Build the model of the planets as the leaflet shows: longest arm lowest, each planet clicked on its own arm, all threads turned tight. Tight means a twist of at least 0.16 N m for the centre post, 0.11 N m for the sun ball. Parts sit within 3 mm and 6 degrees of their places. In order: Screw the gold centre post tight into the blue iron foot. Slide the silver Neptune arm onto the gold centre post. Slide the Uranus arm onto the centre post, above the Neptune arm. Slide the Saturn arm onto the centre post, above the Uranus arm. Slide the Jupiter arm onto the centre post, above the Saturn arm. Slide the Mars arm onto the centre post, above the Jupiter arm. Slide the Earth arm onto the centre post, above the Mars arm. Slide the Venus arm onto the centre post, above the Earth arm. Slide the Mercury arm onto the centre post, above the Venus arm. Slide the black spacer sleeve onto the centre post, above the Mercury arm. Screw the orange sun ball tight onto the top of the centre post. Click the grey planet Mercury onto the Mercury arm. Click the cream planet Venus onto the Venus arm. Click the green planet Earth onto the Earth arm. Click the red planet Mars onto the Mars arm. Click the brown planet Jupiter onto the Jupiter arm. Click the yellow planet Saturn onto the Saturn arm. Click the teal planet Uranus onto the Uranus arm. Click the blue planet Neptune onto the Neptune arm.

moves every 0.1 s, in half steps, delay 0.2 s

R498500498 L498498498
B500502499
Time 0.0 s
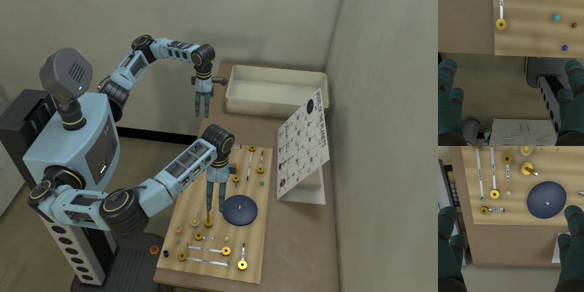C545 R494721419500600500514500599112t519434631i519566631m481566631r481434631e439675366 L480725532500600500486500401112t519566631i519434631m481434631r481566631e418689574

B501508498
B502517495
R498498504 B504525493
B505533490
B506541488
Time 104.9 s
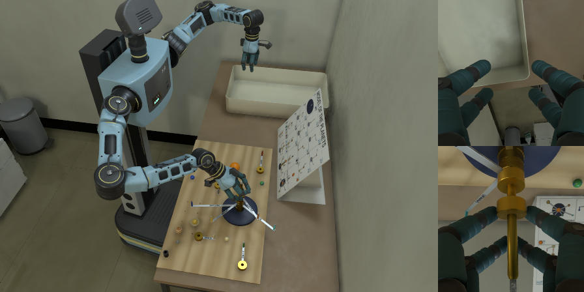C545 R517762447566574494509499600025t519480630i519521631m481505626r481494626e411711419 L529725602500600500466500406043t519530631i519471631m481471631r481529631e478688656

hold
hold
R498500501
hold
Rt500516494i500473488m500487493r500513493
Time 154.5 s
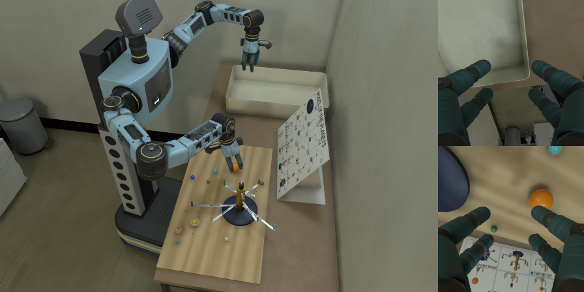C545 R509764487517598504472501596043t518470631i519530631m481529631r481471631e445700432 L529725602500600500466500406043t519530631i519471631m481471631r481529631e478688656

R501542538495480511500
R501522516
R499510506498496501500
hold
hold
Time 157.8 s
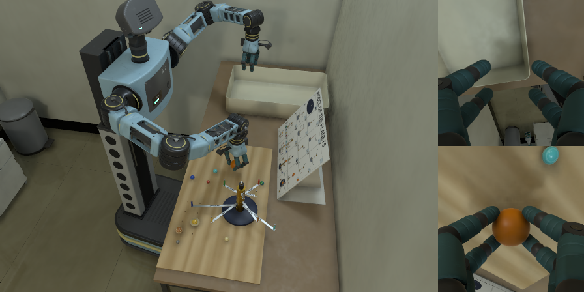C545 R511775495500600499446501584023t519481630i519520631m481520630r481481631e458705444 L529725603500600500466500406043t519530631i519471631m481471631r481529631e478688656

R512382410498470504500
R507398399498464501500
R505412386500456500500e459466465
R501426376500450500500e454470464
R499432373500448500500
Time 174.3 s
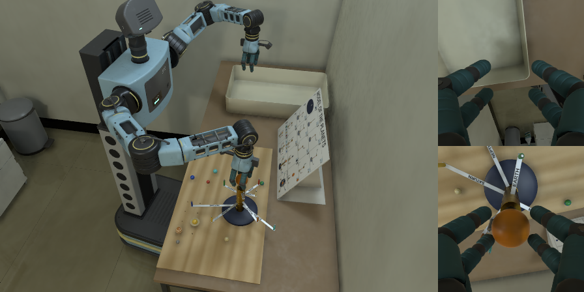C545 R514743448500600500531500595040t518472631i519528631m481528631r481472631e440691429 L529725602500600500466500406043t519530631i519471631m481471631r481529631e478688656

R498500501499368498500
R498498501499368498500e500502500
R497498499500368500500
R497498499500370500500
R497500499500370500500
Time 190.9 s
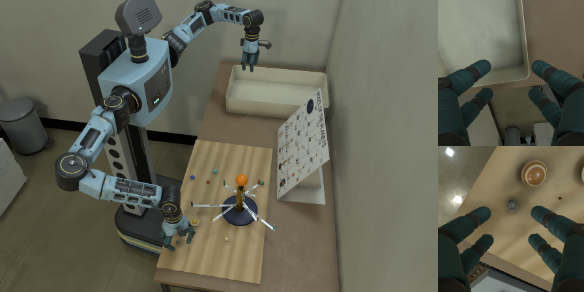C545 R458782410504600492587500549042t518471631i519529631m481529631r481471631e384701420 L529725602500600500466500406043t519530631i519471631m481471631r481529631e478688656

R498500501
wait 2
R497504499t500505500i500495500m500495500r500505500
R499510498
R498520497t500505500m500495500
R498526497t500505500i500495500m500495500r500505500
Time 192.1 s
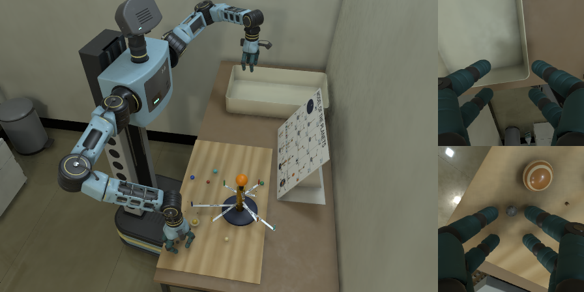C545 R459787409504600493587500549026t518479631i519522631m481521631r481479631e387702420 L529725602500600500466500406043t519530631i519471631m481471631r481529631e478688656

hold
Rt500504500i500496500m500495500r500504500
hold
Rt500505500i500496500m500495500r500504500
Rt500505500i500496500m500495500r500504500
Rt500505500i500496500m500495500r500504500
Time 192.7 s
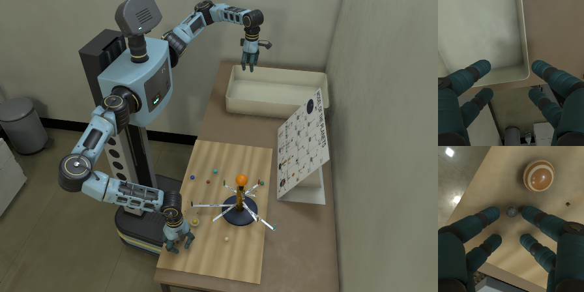C545 R459787409504600492587500549020t518482631i519518631m481517631r481482631e387702420 L529725602500600500466500406043t519530631i519471631m481471631r481529631e478688656

Rt500505500i500496500m500495500r500504500
Rt500505500i500496500m500495500r500504500
Rt500505500i500496500m500495500r500504500
Rt501500500i500501500m500495500r500504500
Rm500495500r500504500
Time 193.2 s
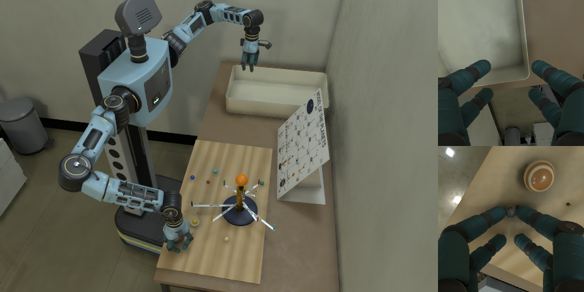C545 R459787409504600492587500549011t518487631i519514631m481511631r481487631e387702420 L529725602500600500466500406043t519530631i519471631m481471631r481529631e478688656

Rr500504500
Rr500504500
Rr500505500
Rt500503499i500496499m500495498r500504498
R498498501
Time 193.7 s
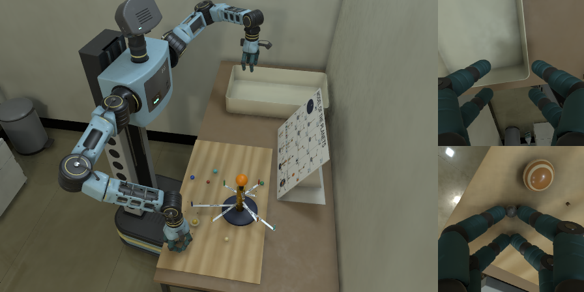C545 R459787409504600492587500549012t519487631i519514631m481506632r481492631e387702420 L529725602500600500466500406043t519530631i519471631m481471631r481529631e478688656

R498490501t500503499
R502476503
R511460505m500495498
R529440507503498501500
R552420513504496502500
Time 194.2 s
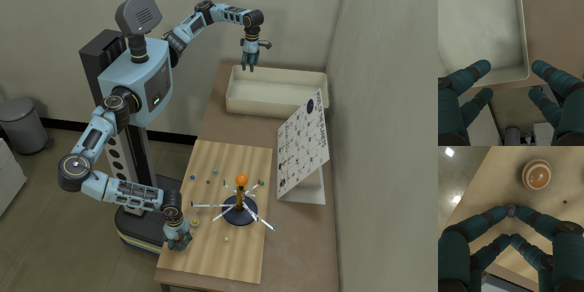C545 R459785409504600492587500549009t519488631i519513631m481505631r481492631e386701420 L529725602500600500466500406043t519530631i519471631m481471631r481529631e478688656

R574404517504496502500
R589394522504496502500
R598398528
R605408538500500500500
R612418548499504498500e608478502
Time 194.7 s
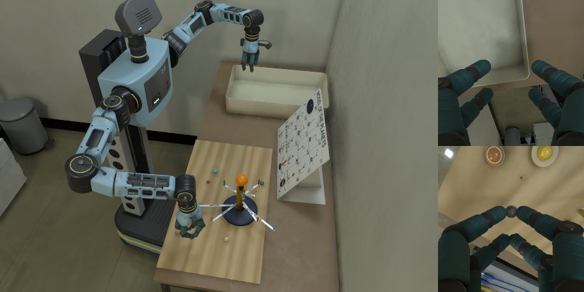C545 R473767412503600495586500551009t519488631i519513631m481505631r481492631e393700418 L529725602500600500466500406043t519530631i519471631m481471631r481529631e478688656

R616426557498506497500e618472510
R617432559498506497500
R618436561496506498500
R614438558
R605446555498504497500
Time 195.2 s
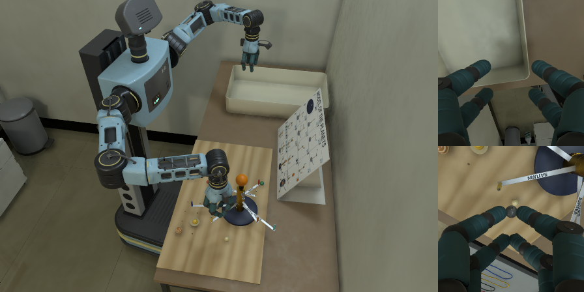C545 R497750423503600494587500549009t519488631i519513631m481505631r481492631e416695419 L529725602500600500466500406043t519530631i519471631m481471631r481529631e478688656

R586460546498504497500
R561476534
R537490519
hold
R503500501
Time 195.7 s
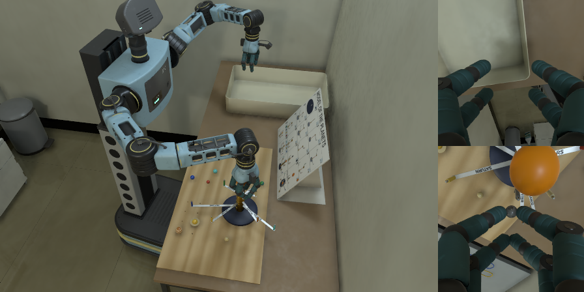C545 R517741433503600493589500546009t519488631i519513631m481505631r481492631e438691427 L529725602500600500466500406043t519530631i519471631m481471631r481529631e478688656

hold
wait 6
R497500499
R496504501
R494508502
R492510503
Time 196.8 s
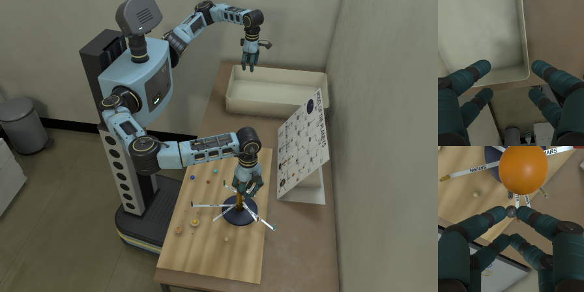C545 R519741433504600493589500546009t519488631i519513631m481505631r481492631e440691429 L529725602500600500466500406043t519530631i519471631m481471631r481529631e478688656

R493510504
R493512504
R495512503
R496512501
R497512499
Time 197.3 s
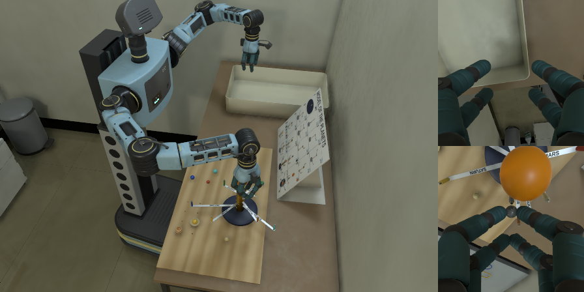C545 R518743434504600492589500546009t519488631i519513631m481505631r481492631e439692428 L529725602500600500466500406043t519530631i519471631m481471631r481529631e478688656

R497512499
R497512499
R497512499
R497512499
R499512498
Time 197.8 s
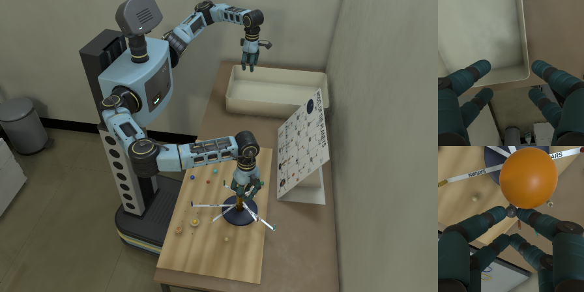C545 R518746434504600493589500546009t519488631i519513631m481505631r481492631e439693428 L529725602500600500466500406043t519530631i519471631m481471631r481529631e478688656

R498510497
hold
hold
hold
R499500498
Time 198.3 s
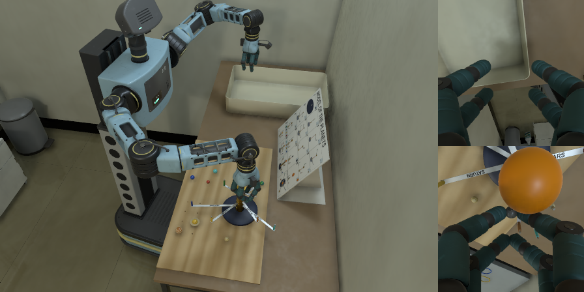C545 R518748434504600493589500546009t519488631i519514631m481505631r481492631e439694428 L529725603500600500466500406043t519530631i519471631m481471631r481529631e478688656

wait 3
Ri500496499m500496498
R497502499t500501500i500498499m500498499r500502499
Rt500499500i500501500m500501500r500499500
Rt500497500i500503500m500503500r500497500
Rt500495500i500505500m500505500r500495500
R497502499t500489500i500511500m500516500r500488500
R497500499t500493500i500508500
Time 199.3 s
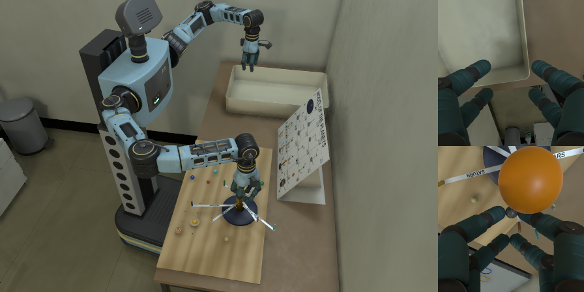C545 R518748434504600493589500546013t519486631i519516631m481506631r481490631e439694428 L529725602500600500466500406043t519530631i519471631m481471631r481529631e478688656

Ri500503500
R497498499r500496500
R497490499
R497476499
R494468492500494500500
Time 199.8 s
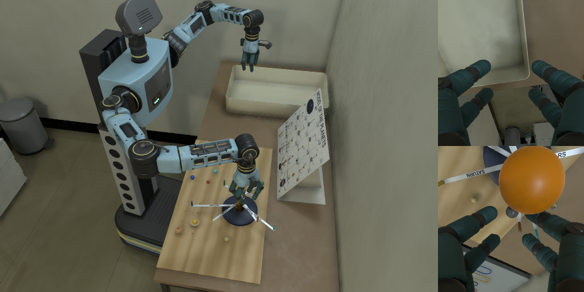C545 R518748434504600493589500546028t519478631i519523631m481521631r481479631e439694428 L529725602500600500466500406043t519530631i519471631m481471631r481529631e478688656

R488470479500486500500
R481484455500468500500
R472500430500450500500
R464534418500436500500
R460570419500430500500
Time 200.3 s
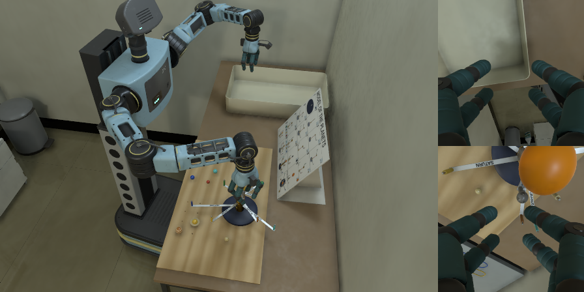C545 R516743429505600493583500556028t519478631i519522631m481522631r481478631e437693427 L529725603500600500466500406043t519530631i519471631m481471631r481529631e478688656

R462610436498436501500e463536481
R465634459498446501500e473542489
R468640478498458501500e484542494
R469634490500466500500
R476608492499474498500
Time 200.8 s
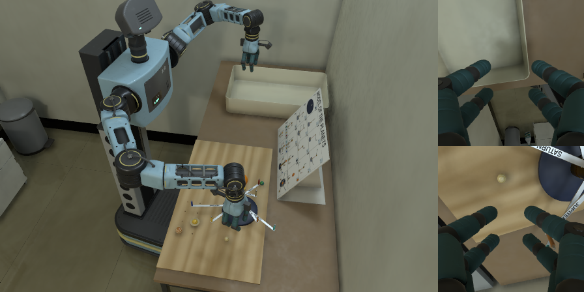C545 R509763415507600496549500587028t519478631i519522631m481522631r481478631e429699422 L529725602500600500466500406043t519530631i519471631m481471631r481529631e477688656

R482578495499484498500
R490542499499492498500
R496518501
hold
R498500501
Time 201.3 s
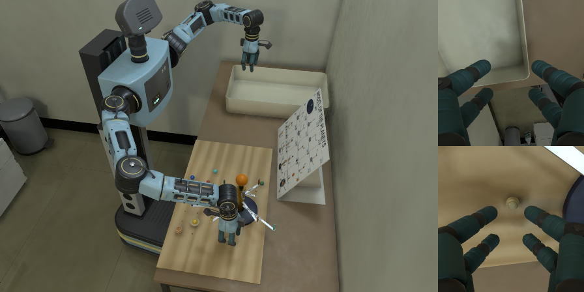C545 R505782414507600497535500594028t519478631i519522631m481522631r481478631e427706422 L529725602500600500466500406043t519530631i519471631m481471631r481529631e477688656

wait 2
R499506503
R501514504501500497500
R502522503
R501526502
R500522500
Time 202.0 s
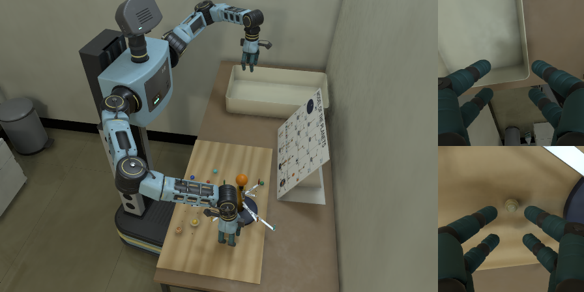C545 R505783414508600497535500594028t519478631i519522631m481522631r481478631e427707422 L529725602500600500466500406043t519530631i519471631m481471631r481529631e478688656

hold
hold
hold
Rt500502500i500498500m500497500r500503500
Rt500504500i500496500m500494500r500505500
Rt500504500i500496500r500505500
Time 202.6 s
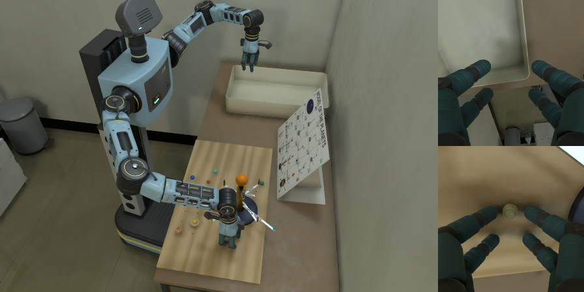C545 R505787414509600497535500594028t519478631i519522631m481522631r481478631e428709423 L529725602500600500466500406043t519530631i519471631m481471631r481529631e478688656

Rt500504500i500496500m500494500r500505500
Rt500504500i500496500m500494500r500505500
Rt500504500i500496500m500494500r500505500
Rt500504500i500496500m500495500r500505500
Rt500504500i500496500r500505500
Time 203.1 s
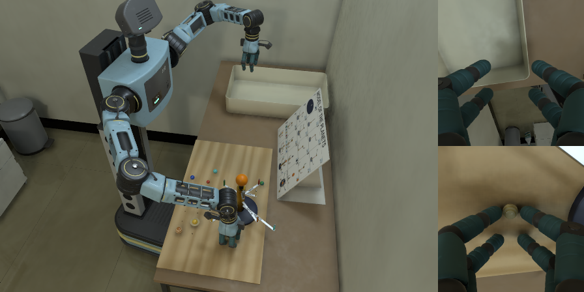C545 R505787414509600497535500594017t519484631i519517631m481514631r481484631e428709423 L529725602500600500466500406043t519530631i519471631m481471631r481529631e478688656

Rt500501500i500497499m500496499r500503499
Rt500502499i500495498m500496498r500503498
Rt500504499i500493498m500494498r500504498
R498494501
R498486501t500504499
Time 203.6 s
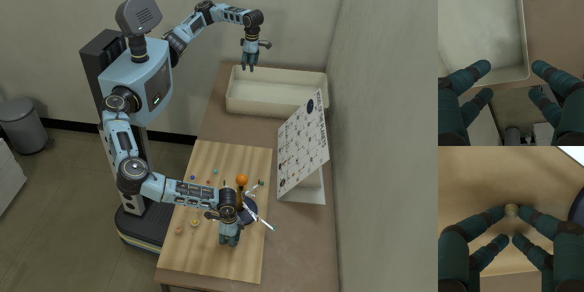C545 R505787414509600497535500594013t519486631i519515631m481508631r481490630e428709423 L529725602500600500466500406043t519530631i519471631m481471631r481529631e478688656

R501470502
R504454502
R514430507
R527406511499500498500e518466502
R540384516
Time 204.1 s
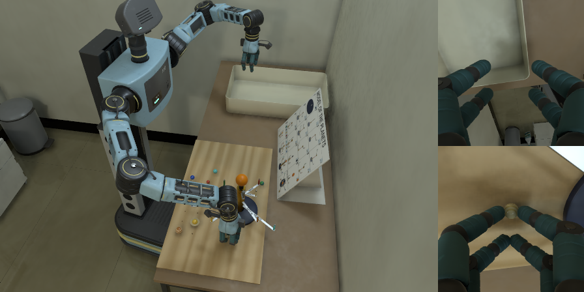C545 R506783414509600497535500594012t519486631i519514631m481506630r481492630e427707422 L529725602500600500466500406043t519530631i519471631m481471631r481529631e478688656

R547372516498500497500
R553372525
R559378537
R567400563
R570426590501498502500e577466550
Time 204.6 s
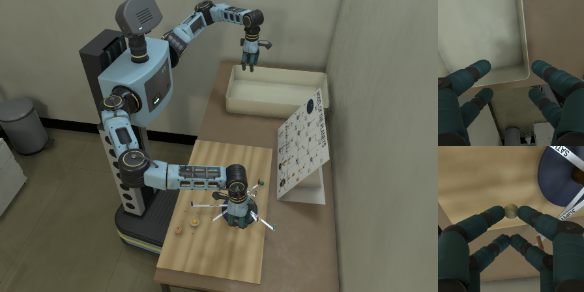C545 R514759417511599496535500594012t519486631i519514631m481506630r481492630e432699424 L529725602500600500466500406043t519530631i519471631m481471631r481529631e478688656

R568456604
R560476604501498504500
R544494584
R527506559
R514510532
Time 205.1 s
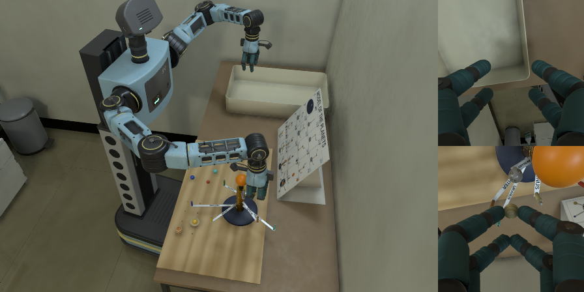C545 R529744435509600496534500594012t519486631i519514631m481506630r481492630e447693433 L529725602500600500466500406043t519530631i519471631m481471631r481529631e478688656

hold
hold
hold
hold
R494500499
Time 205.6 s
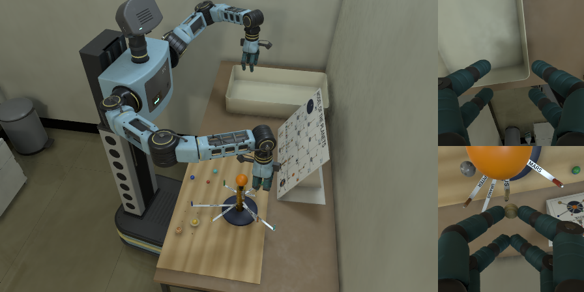C545 R533745443508600497534500594012t519486631i519514631m481506630r481492630e452694438 L529725602500600500466500406043t519530631i519471631m481471631r481529631e478688656

R492502496
R491506494
R490508492
R491510494
R492512496
R494514499
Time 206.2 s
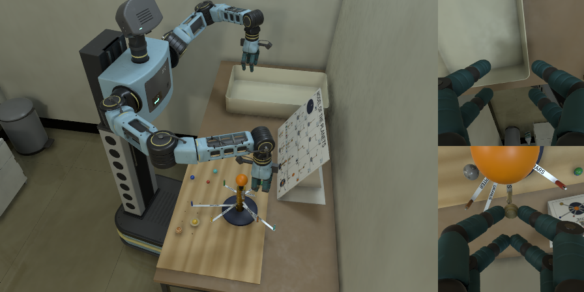C545 R532746442508600497534500594012t519486631i519514631m481506630r481492630e451694437 L529725602500600500466500406043t519530631i519471631m481471631r481529631e477688656

R497514499
R497514499
R499512498
R499512498
R500512500
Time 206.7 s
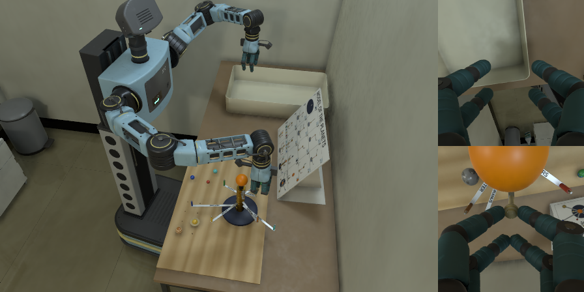C545 R532750442508600497534500594012t519486631i519514631m481506630r481492630e451695436 L529725602500600500466500406043t519530631i519471631m481471631r481529631e478688656

R498510501
hold
R497506499
hold
hold
